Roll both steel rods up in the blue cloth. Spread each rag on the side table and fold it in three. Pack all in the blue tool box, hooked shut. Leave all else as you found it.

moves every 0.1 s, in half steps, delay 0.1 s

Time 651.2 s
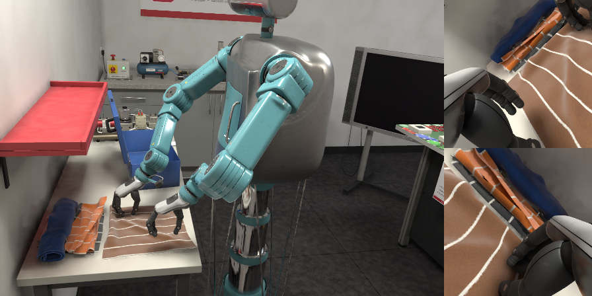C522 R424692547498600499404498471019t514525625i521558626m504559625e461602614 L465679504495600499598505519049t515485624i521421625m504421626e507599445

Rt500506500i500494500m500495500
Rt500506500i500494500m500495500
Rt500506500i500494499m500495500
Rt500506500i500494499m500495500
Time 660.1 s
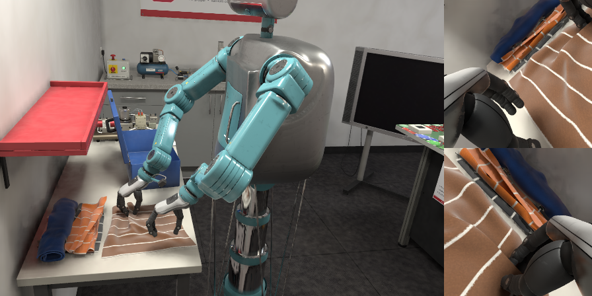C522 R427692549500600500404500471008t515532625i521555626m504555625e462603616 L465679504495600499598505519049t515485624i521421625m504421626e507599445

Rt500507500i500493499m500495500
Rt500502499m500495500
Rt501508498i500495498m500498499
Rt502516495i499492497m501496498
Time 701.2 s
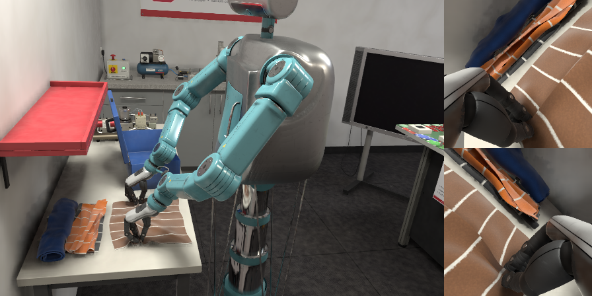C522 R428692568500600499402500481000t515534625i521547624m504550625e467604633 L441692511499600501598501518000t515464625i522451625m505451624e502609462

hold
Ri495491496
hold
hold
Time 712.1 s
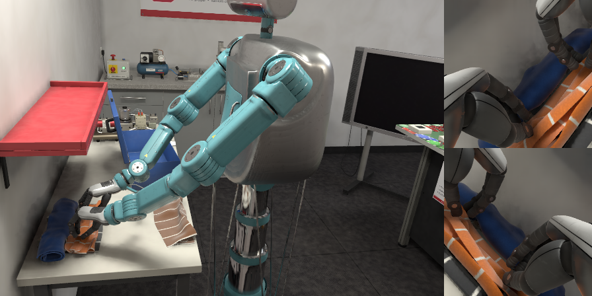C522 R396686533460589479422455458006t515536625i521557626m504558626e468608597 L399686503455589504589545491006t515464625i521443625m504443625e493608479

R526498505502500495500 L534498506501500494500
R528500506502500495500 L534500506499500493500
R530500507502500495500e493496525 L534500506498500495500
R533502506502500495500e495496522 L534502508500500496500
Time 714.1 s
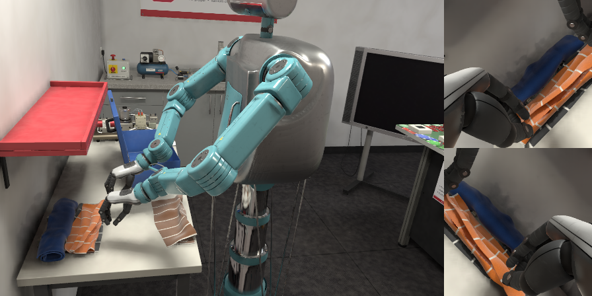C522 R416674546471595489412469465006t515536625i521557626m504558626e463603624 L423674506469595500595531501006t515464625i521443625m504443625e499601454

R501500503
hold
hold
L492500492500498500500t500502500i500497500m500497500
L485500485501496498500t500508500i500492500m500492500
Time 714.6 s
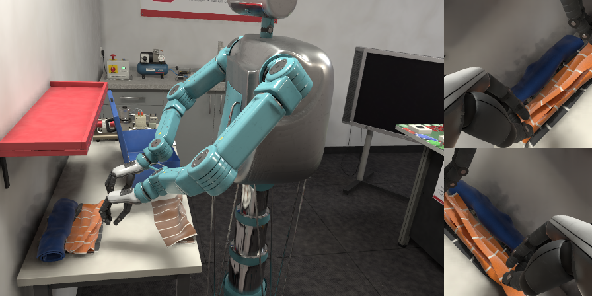C522 R416674546471595489412469465006t515536625i521557626m504558626e463602625 L423673506469595499595531501006t515464625i521443625m504443625e499601454

L475500478500492496500t500509500i500491500m500491500
L468500473501490494500m500494500
L461500470501490494500
L456500470501490494500
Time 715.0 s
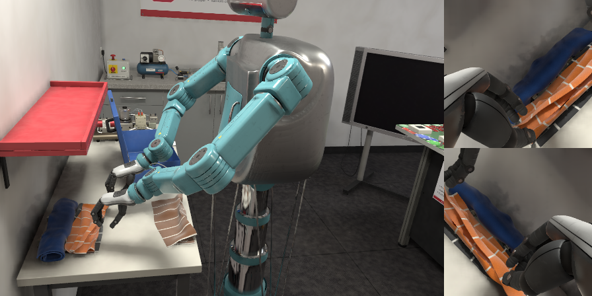C522 R416674546471595489412469465006t515536625i521557626m504558626e463603625 L419674502472596498596528506022t515472625i521435625m504434625e497600455

L453504473501490487500
L448508475501490483500
L446514478502490481500e456478546
L451522483503490479500e455482557
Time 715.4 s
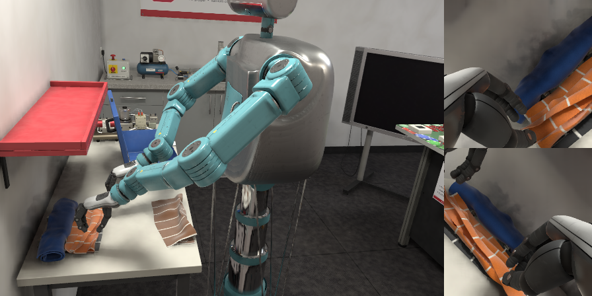C522 R416674546471595489412469465006t515536625i521557626m504558626e463603625 L410674497479598497597521513024t515473625i521434625m504434625e492597459

L465532489504492482500e466494562
L483540495503496484500
L493540497502498490500
L498536499
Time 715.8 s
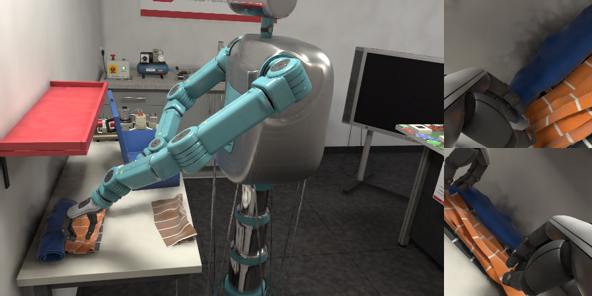C522 R416674546471595489412469465006t515536625i521557626m504558626e463603625 L402681493494600499598506519024t515473625i521434625m504434625e484595472

L500526500
L502518501
L500508500
hold
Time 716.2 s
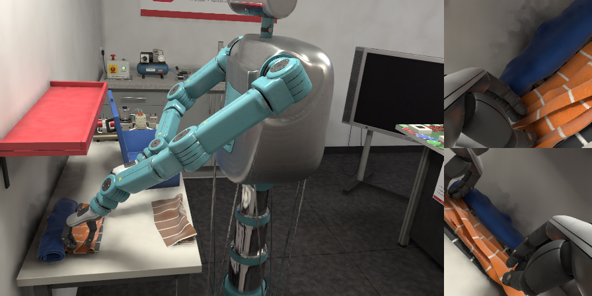C522 R416674546471595489412469465006t515536625i521557626m504558626e463603625 L402687493496600499598504519024t515473625i521434625m504434625e484598480

hold
hold
L496504498t501493500i500504500m500505500
L495508498
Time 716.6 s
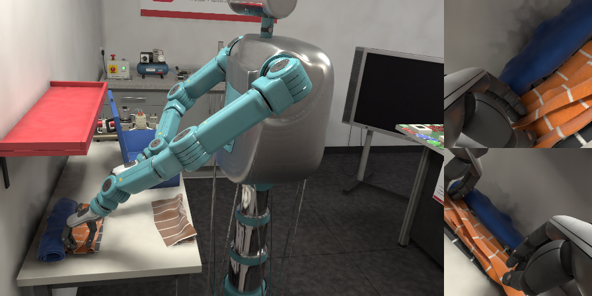C522 R416674546471595489412469465006t515536625i521557626m504558626e463603625 L402688493496600499598504519024t515473625i521434625m504434625e484598480

Li500504500m500505500
Lt500495500i500504500m500505500
Lt500495500i500504500m500505500
Lt500495500i500504500m500505500
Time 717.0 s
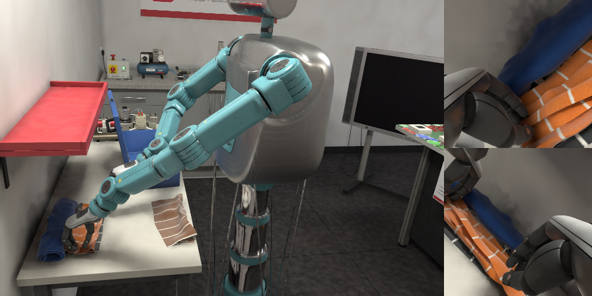C522 R416674546471595489412469465006t515536625i521557626m504558626e463603625 L401689493496600499598504519012t516466625i521438625m504440625e484599484

Lt500495500i500504500m500505500
Lt500495500i500504500m500505500
Lt499495500i500505500m500505500
Lt500494500i500505500m500505500
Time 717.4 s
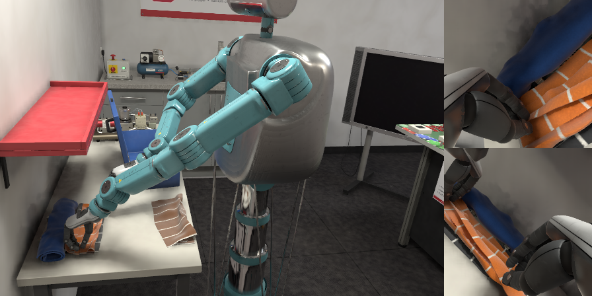C522 R416674546471595489412469465006t515536625i521557626m504558626e463603625 L401689493496600499598504519000t516460625i521444625m504446626e484599484

Li500505500m500506500
Lt500494499i500507499
Li500508498
Lt500494499i500503499m500502499
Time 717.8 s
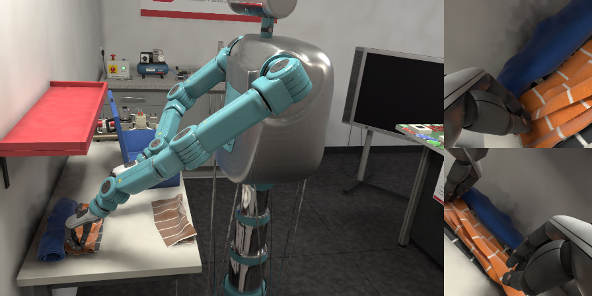C522 R416674546471595489412469465006t515536625i521557626m504558626e463603625 L401689493496600499598504519000t515457626i521447626m504451626e484599484

Lt501488497i499506498m500504498
Lt502481494i499509496m501506497
Lt502479492i498512495m501507496
hold
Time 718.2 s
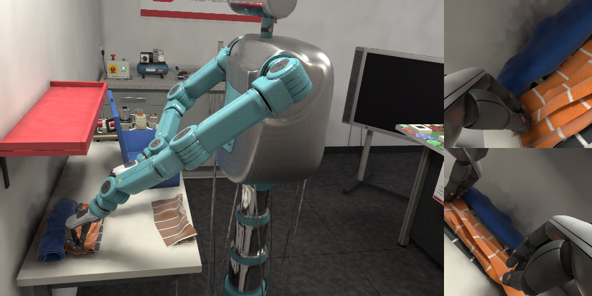C522 R416674546471595489412469465006t515536625i521557626m504558626e463603625 L401689493496600499598504519000t515455625i522448626m504452626e484599484

hold
Lt503479492i499514494
L500504500t503478491i500515494m501507496
L500506500
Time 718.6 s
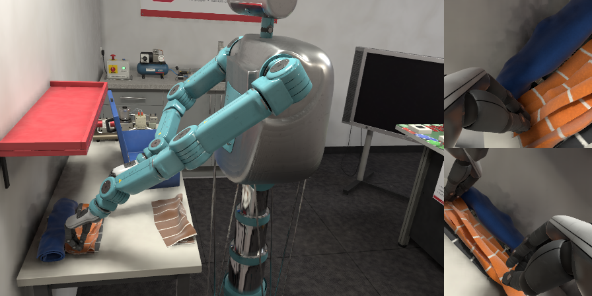C522 R416674546471595489412469465006t515536625i521557626m504558626e463603625 L401689493496600499598504519000t514455625i520447626m504453626e484599484

L499506502t503478491
L498504499
L500506500
L500506500
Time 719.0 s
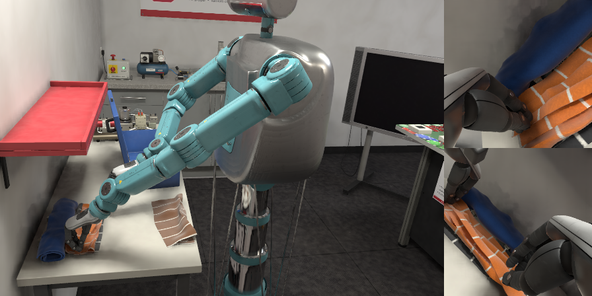C522 R416674546471595489412469465006t515536625i521557626m504558626e463603625 L401690493496600499598504519000t515453625i524448626m505453625e484599487

hold
hold
Le499500522
R496500500500502500500
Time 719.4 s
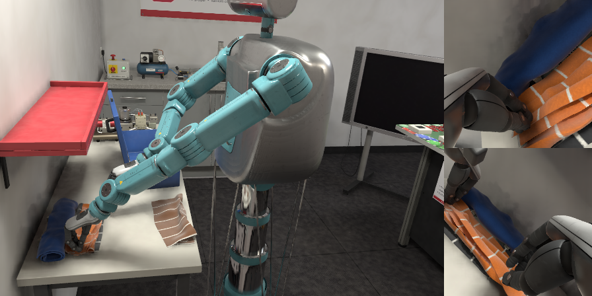C522 R416674546471595489412469465006t515536625i521557626m504558626e463603625 L401690493496600499598504519000t515453625i524448626m505453625e484600490

R484502506501504498500
R469504510501508498500e491492492
R455506513502512496500e487490485
R444510513502514496500e488494477 Le499502502
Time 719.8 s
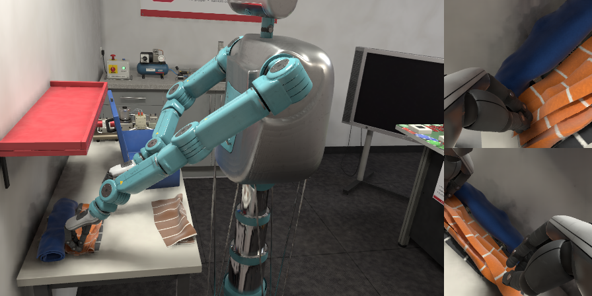C522 R411674548471595490410470469006t515536625i521557626m504558626e463602624 L401690493496600499598504519000t515453625i524448626m505453625e484600493

R436516511500516496500e490498467
R431522509501516494500
R431532502502512495500
R440540498502508495500
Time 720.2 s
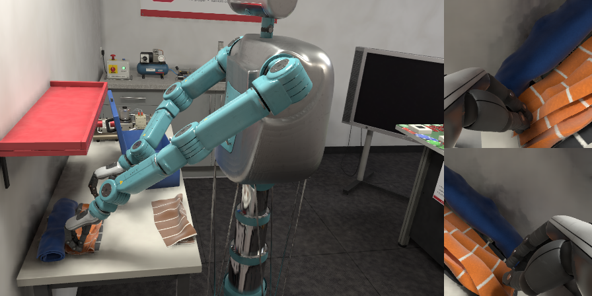C522 R398678550475597494406474479006t515536625i521557626m504558626e460601617 L401690493496600499598504520000t515453625i524448626m505454625e484600492

R464544497502506496500
R483540499
R496534500
R498522499
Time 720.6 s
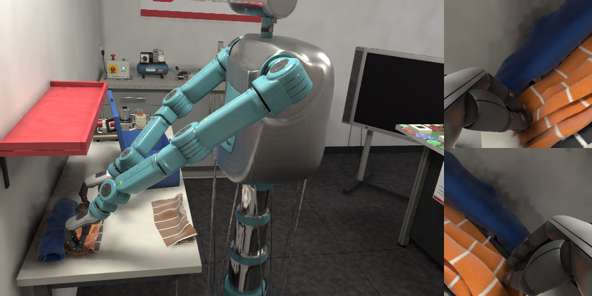C522 R391687550477597496405476482006t515536625i521557626m504558626e462603604 L401690493496600499598504519000t515453625i524448626m505454625e484600492

R500512500
R500504500 Le500502509
hold
hold
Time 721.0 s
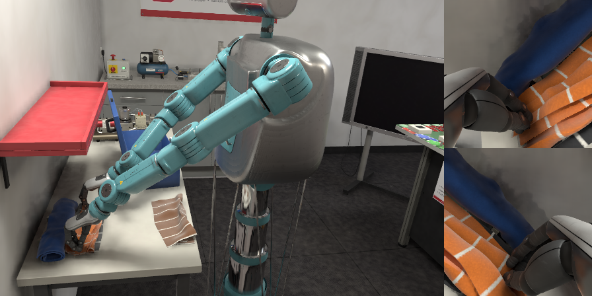C522 R391689550476597496405476482006t515536625i521557626m504558626e464605601 L401690493496600499598504519000t515453625i524448626m505454625e484600493

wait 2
R500502500
R500504500
R500506500
R501504498 L504504502
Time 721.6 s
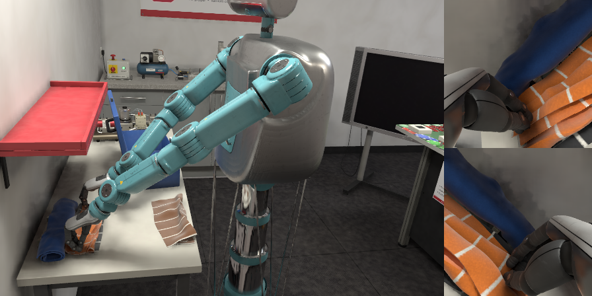C522 R391690550476597496405476482006t515536625i521557626m504558626e464605600 L401690493496600499598504519000t515453625i524448626m505454625e484600493

R508504501 L510504502
R516506503 L520504504
R526504505e500510535 L531504505
R534504506t500499500e496520555 L537504505e505500553
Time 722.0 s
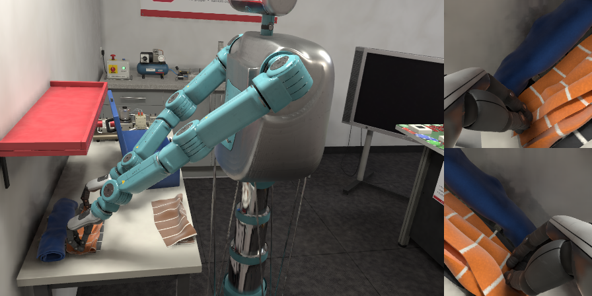C522 R393690550476597496405476482005t515537624i521557626m504558626e465604599 L403690494496600499598504519000t515453625i524448626m505454625e485599494

R533504510e502516545 L542504508e507500525
R533506506e510510526 L547502508e508496506
R534508502e513510519 L548504506e509496504
R534510502e514512522 L550504507500500500500e507500503
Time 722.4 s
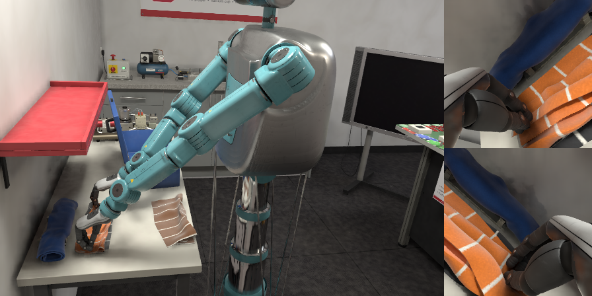C522 R401690552477597495405476481005t515537624i521557626m504558626e470603603 L409690495496600499598504519000t515453625i524448626m505454625e488596501

R533508504t500498501e514514524 L550504507e507502503
R533506506e515514526 L550504507e507504503
R533506504t499496501e515514526 L550502507e509506504
R531506503e516514524 L552502506e512508503
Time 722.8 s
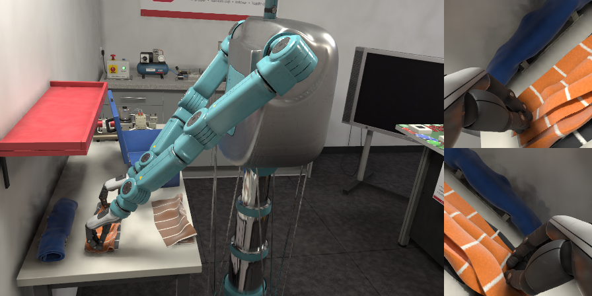C522 R408690553477597495405476481004t515538624i521558626m504558626e476601603 L415690496496600499598504520000t515453625i524448626m505454625e492592502

R531506503e518514523 L552502506e512510503
R531506503t500496501e520516524 L552502506e512510503
R533506504e522516525 L551502507e512512503
R530506502e520516524 L550502507e513512501
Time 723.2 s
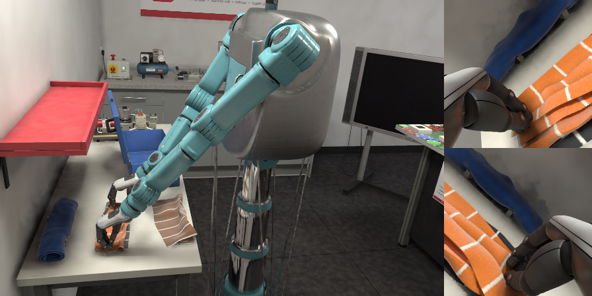C522 R416690555477597495405476481006t515537624i521557626m504558626e483599602 L424690498496600498598504520000t515453625i524448626m505454625e496590503

R522506501e516514518 L542500503e509512500
R513506501e509522524 L534500502e503518499
R504506500e504524526 Le498518499
Re499520522 Le498518499
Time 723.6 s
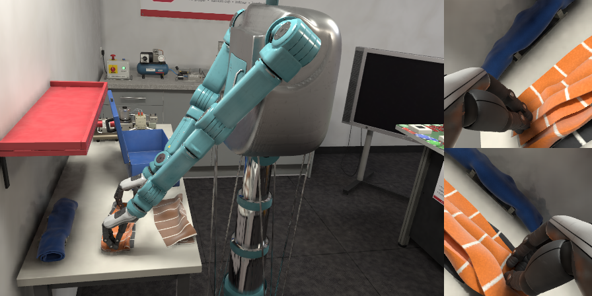C522 R421690556477597495405476482005t515537624i521557626m504558626e487598602 L427690499496600499598504520000t515453625i524448626m505454625e499589504

Rt500496501e496518518 L529500500e499518497
Re496518518 Le499518497
Re496518518 Le499518497
Rt500495501e496518518 Le499518497
Re496518518 Le499518497
Re496518518 Le499518497
Re496518518 Le499518497
Re496518518 Le499518497
R496502498e492516523 L530498496t502480492m500505497
R496494498e491516535 L535488496t501490496i497508496m500500499
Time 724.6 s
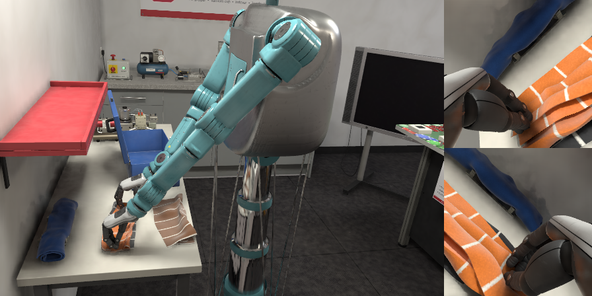C522 R421690556477597495405476482006t515536624i521557626m504558626e487598602 L427690499496600499598504519000t515453625i523448626m505454625e499589504

R496480500e487516549 L541476496501500498500t500505500i498498499m499491501
R494468499e491496535 L545460496t500512500i498493500
R493464501501502498500t500502500e491484525 L542446490500500500500i499494500m499490501
R498468504502502496500t500503500e491486531 L529448508t500510500i499495500m500492501
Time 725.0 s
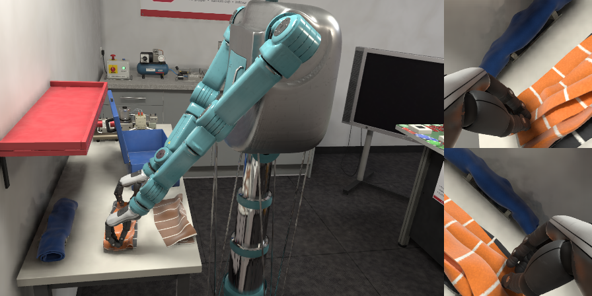C522 R421686556477597495405476481010t515533625i521557626m504558626e487594604 L430689500498600498598502520000t515456624i522445626m504448625e500586505

R499470513504502495500e491488540 L520454529504504500500t500504500i500498500
R500500500500500500500e500500500 L500500500500500500500m500498500e500500500
Re500520496 Li500501500e498518495
hold
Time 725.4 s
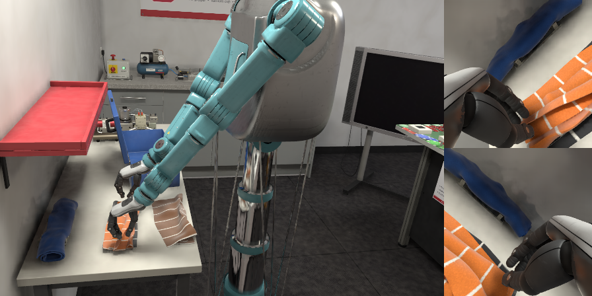C522 R421680558479598495404479481007t515535625i521557626m504558626e487586603 L432683502498600499598502519010t515465624i521440626m504441626e502579504

hold
hold
L501498503
R500500500 L500500500
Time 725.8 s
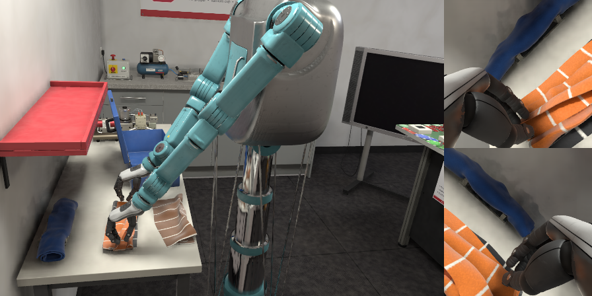C522 R421682557479598495404478482007t515536625i521557626m504558626e487589604 L432685500498600498598502520009t515465624i521441626m504441625e501581504

L500502500
L502504501
L504506502
L504506502499500497500
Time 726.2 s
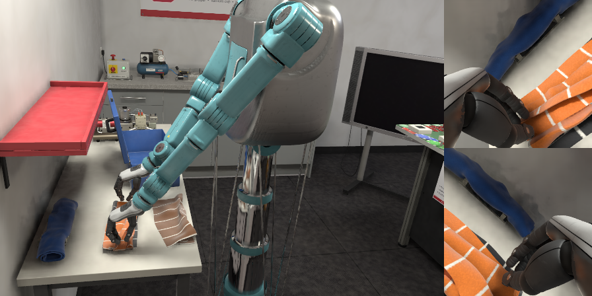C522 R421682557479598495404478481007t515536625i521557626m504558626e487589604 L432685500498600498598502520009t515465624i521441626m504441625e501581503

L504504500e493500456
L506502501e496500450
L507498503501500498500e496500444
L505488502e499498438
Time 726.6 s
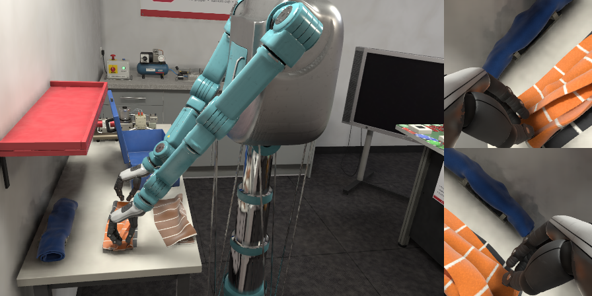C522 R421682557479598495404478481007t515536625i521557626m504558626e487589604 L433686500499600498598501520009t515465624i521441626m504441625e500582494

L505480502501500498500
L506472501
L508466501
L507460499
